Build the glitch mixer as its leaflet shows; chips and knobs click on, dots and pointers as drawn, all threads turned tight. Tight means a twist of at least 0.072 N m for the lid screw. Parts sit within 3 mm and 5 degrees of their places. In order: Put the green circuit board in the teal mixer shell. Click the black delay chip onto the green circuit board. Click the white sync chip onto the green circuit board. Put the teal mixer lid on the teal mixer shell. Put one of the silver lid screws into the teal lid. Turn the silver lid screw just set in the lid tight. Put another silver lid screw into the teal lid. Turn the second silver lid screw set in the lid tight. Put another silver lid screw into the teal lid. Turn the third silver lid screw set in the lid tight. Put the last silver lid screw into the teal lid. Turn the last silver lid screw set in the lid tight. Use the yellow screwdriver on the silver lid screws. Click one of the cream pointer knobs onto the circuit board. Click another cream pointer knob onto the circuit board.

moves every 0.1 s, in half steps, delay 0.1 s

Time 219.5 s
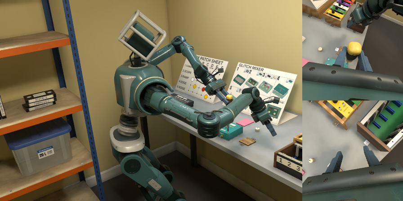C522 R623682564547588496493499400059e542642518 L583655606556560443431497428032e531599705

L489466560472470531500
L481484583474470532500
L479496595477472535500e459510587
L476502601479472536500e450508587
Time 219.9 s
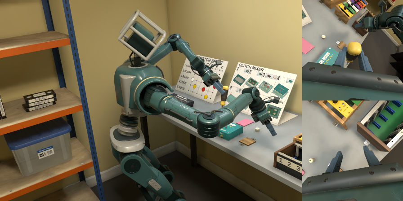C522 R623681564547588496493499400059e542642518 L580648621555561444453468418032e526598718

L475504602479470536500e443514585
L475504602479470536500e439520581
L475504602479470536500e433520575
L475506602480468537500
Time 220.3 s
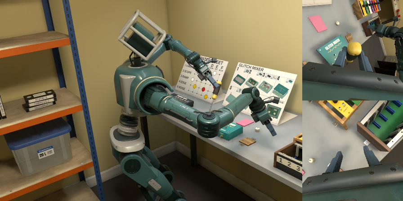C522 R623681564547588496493499400059e542642518 L574649643550566445484444418032e513601737

L477504603481466535500
R501500503500500500483 L476504605483466536500
R501502514500494500500 L476504605483468536500
R503506533500488500500 L477506603484466535500
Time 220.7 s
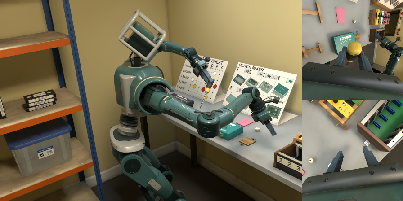C522 R623681565547588496494499400051e542642518 L569649666545572447520434428032e498607751

R504510561501478498500 L477508603484466535500e429522532
R506514587501468498500 L477510603484464535500
R507516601501462498500 L475518602486464535500
R509516607502460496500 L476530601486464535500
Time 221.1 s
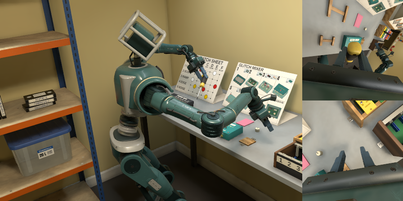C522 R625684580547588506513500401042e546644523 L563651688540576449555435447032e482613759

R509516607502460496500 L478540597487464534500
R507518606502460496500 L477546594488462535500
R507520606502460496500 L477546594488462535500
R506524600502462496500 L477544594489462533500
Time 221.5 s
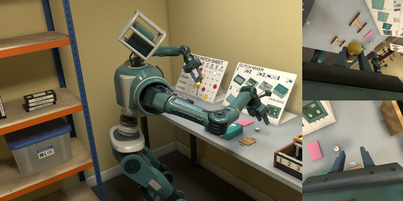C522 R627688604545587521543500410042e554648534 L558660710533580451582449472032e471619762

R506538591504464497500 L476546596490460531500e467510503
R504550574503470499500 L475546593490460531500e474510502
R502546548501480498500 L476542592489460528500e477512501
R502534526501490498500 L476544592488460527500e481514501
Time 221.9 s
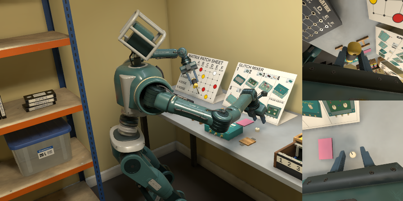C522 R629697623539586533565500424042e559653547 L553670731528584453595470503032e464623763

R500518509 L479540591489458526500
R499506502 L480540585490458524500
L484530564488458523500
L489522542486460522500
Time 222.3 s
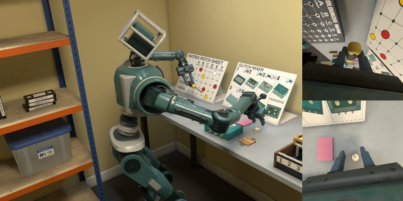C522 R629701625538586534567500425042e560655549 L549679750527584453593491536032e461626763

L496524520493476514500
L499536506
L500550500
L498558499
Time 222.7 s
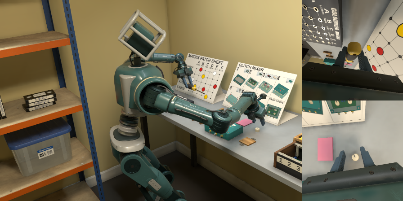C522 R629701625538586534567500425042e559655549 L548686754526584453587501549032e462626763

L498550499
L500532500
L500514500
hold
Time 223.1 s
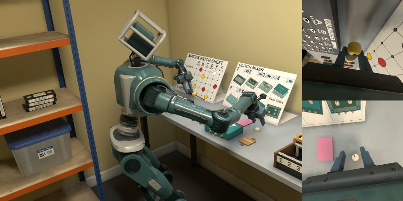C522 R629701625538586534567500425042e559655549 L548695754526584453587500549032e463628763

hold
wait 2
L500508500
L500520500
L500532500
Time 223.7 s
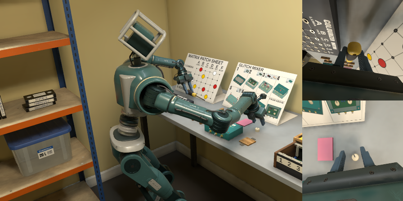C522 R629701625538586534567500425042e559655549 L548696754526584453587500549032e464628763

L500540500
L498540499e512502499
L498532499e511502501
L499522502e506502501
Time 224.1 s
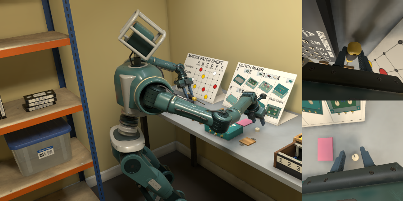C522 R629700625538586534566500425042e559655549 L548704754526584453587501549032e466629763

L500512500e504502502
L500504500e501500503
L500500500e498500499
Le498500499
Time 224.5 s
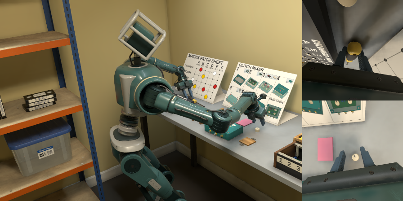C522 R629701625538586534567500425042e559655549 L548707754527584453587500550032e467630763

hold
L500500500500500500512
hold
hold
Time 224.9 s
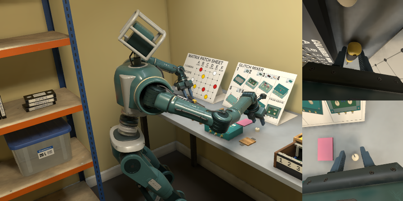C522 R629701625538586534567500425042e559655549 L548707754527584453587500550038e467630763

hold
L500498500
L500492500
L500480500
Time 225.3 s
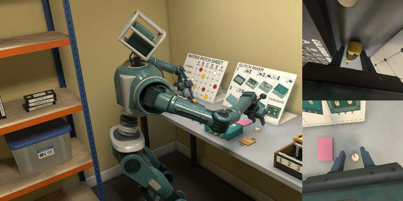C522 R629701625538586534567500425042e559655549 L548707754526584453587500549044e467630763

L500466500
L500454500
L497452505505500503500
L489456512512504504500
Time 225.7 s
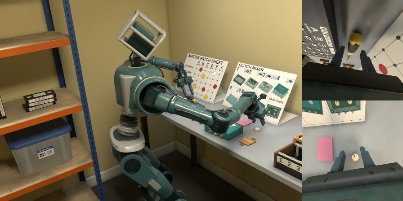C522 R629701625538586534567500425042e559655549 L548699754526585453587500549044e465629763

L476468524526530498500
L466478534539558491496
L462486541540570492500
L459492544540572496500
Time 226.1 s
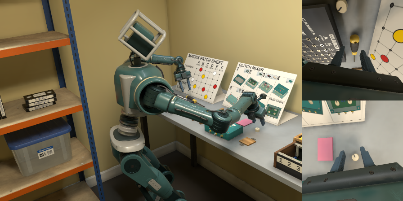C522 R629701625538586534567500425042e559655549 L542692760518593468597488521040e460627763

L459502544538576500500
L460512542537576504500
L461520540533576506500
L464520538526578507500
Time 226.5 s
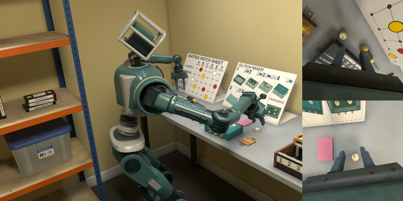C522 R629701625538586534567500425042e559655549 L533693770505599490592491461040e457628763

L472516528518580505500
L482512517510576503500
L494506508504546502500
L499502502
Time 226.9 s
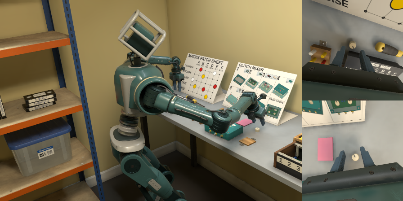C522 R629701625538586534567500425042e559655549 L528697775500600501557500418040e455629763

L500500500500502500500
hold
hold
R496508495 L500508500
R491520491500498500500 L498518499
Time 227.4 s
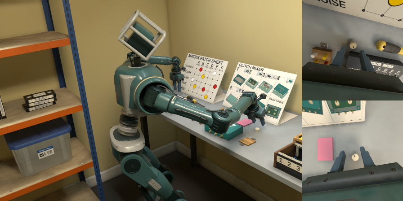C522 R629701625538586534567500425042e559655549 L528697775500600501555501416040e455629763

R492530489 L499530497497500501500
R492536489 L501538498
R495532493 L500540500
R498520499 L500534500
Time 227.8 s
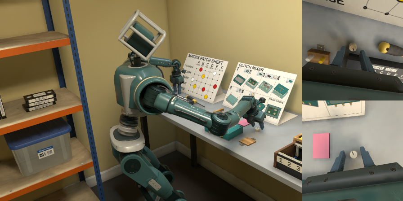C522 R627706622538586534567500426042e558657547 L528703775500600499555500416040e456630763

R499510502 L500526500
L500518500
hold
hold
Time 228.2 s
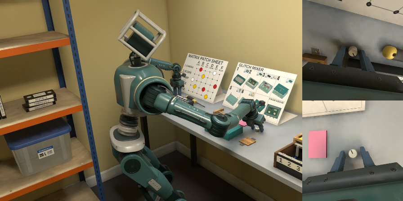C522 R627709622538586535567500426042e557658547 L528709775500600499555500416040e458630763

R501498498500500500460 L500500500500500500460
R501498498500500500460
R500500500500500500460
R500500500500500500466
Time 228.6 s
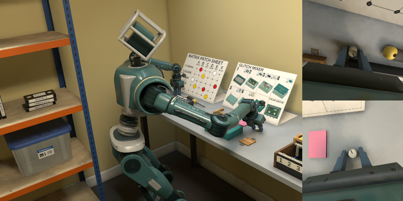C522 R627709622538586535567500426029e557658547 L528709775500600499555500416026e458630763

hold
R500500500
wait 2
R500486500 L500484500
R498466499500502500500 L500464500
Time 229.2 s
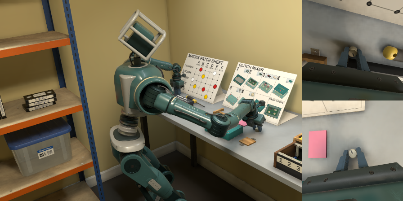C522 R627709622538586534567500426023e557658547 L528709775500600499555500416023e458630763

R490444497500506500500 L502440496
R476432499500510500500 L504424488
R457434495500514500500 L510426469
R437446491500516500500 L515438447500506500500
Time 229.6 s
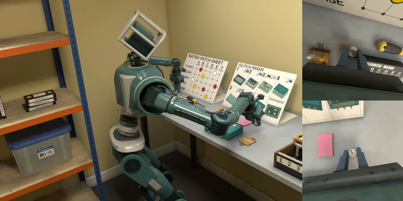C522 R624698622540586533564500423023e558654545 L528697774500600500555500416023e455629763

R421466492499516502500 L520456427500540500500
R412486492499516502500 L523470415499578502500
R407498492499518502500 L525484407497594501500
R405502491501518503500 L524492404497598501500e538484500
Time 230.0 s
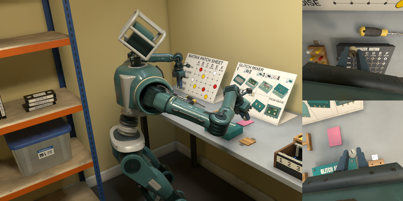C522 R608690621544585527553500415023e555652538 L532686759500600501527501404023e457628763

R410508491501516503500 L526498403498598499500e546480499
R421516492499512502500 L526500403498596499500e553484499
R446518494499508502500 L524500404497594501500e559486495
R468516497 L525500402497596501500e566482492
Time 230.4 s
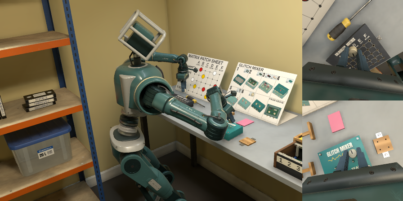C522 R589691619547586522543500410023e552655534 L537685738500600501454500411023e467624763

R485512499499502502500 L526500403498596499500e570484487
L525500405498596499500e576484481
L523500406498598499500
L522500412498596499500
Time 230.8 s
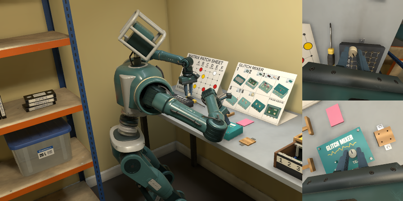C522 R584693618547586521541500409023e551656534 L543685716500600501406500466023e483621760

L518500432498596499500
L512500456498590499500
L506500480498556499500e515494492
hold
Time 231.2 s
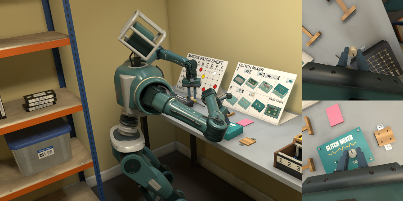C522 R584693619547586521541500409023e551656534 L546685701500600501407500537023e496620755

hold
R500500500
hold
R498502499500502500500
R499506497500506500500
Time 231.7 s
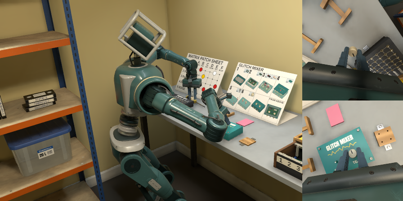C522 R584693619547586521541500409023e551656534 L547685700500600500411500545023e496619755

R497512496500508500500
R497514496500506500500
R498516499
R500514500
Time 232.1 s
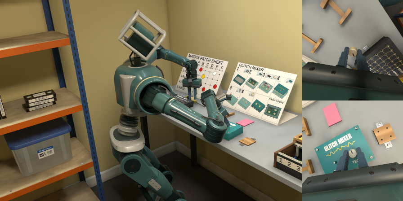C522 R584696618548586519537500407023e551657534 L547685700500600500410500545023e496619755

R500512500
R500508500
R500504500
hold
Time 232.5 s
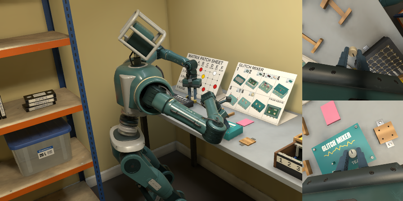C522 R584698618548586519536500407023e550658534 L547685700500600500410500545023e496619755

hold
R500502500500500500510
R500502500500500500508
hold
hold
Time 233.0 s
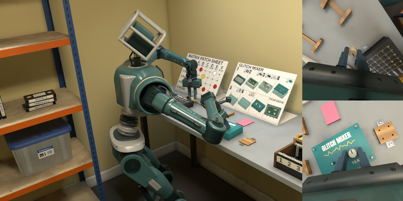C522 R584698618548586519536500407031e550659534 L547685700500600500410500545023e496619755

R500494500
R502486501
R504480502e508486502
R504478502
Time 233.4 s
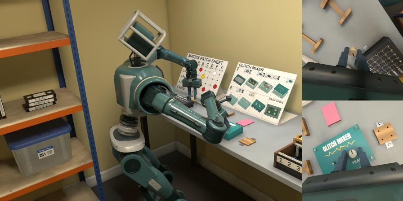C522 R584696618548586519536500407031e550658534 L547685700500600500410500545023e496619755

R503484499
hold
R502498501
R502498501500500500482
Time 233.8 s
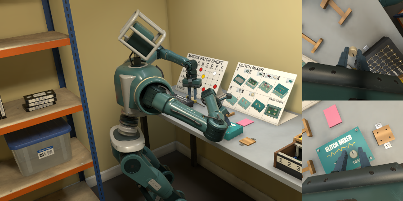C522 R585694618548586519536500407031e551656534 L547685700500600500410500545023e496619755

hold
hold
hold
R500502500
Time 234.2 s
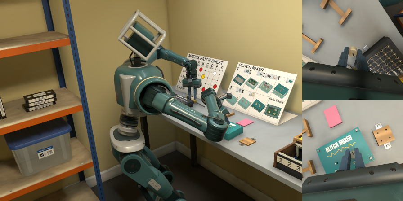C522 R585694618548586519536500407013e551656534 L547685700500600500410500545023e496619755

R500506500
R500512500
R500522500
R498530499
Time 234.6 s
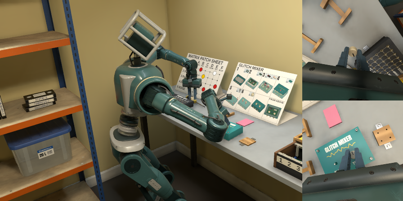C522 R585695618548585519536500407013e551656534 L547685700500600500410500545023e496619755

R498536499
R498538499
R498528499
R498516499
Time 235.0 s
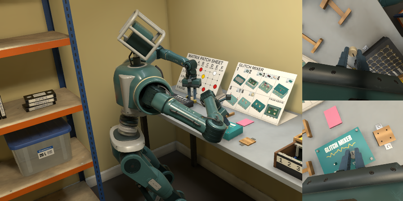C522 R585695618550584520536500407013e550657534 L546685700501600500410501545023e496619755

R498502499 L503500499
R498492499
R500490500
hold
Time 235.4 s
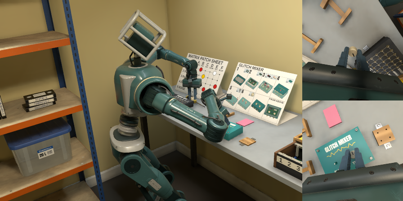C522 R585694618548586519536500407013e551657534 L547685700500600500410500545023e496619755

hold
hold
R506490492500502500500
R515480481500504500540 L501500498500502500500
R528472460499508502540 L505500487500508500500
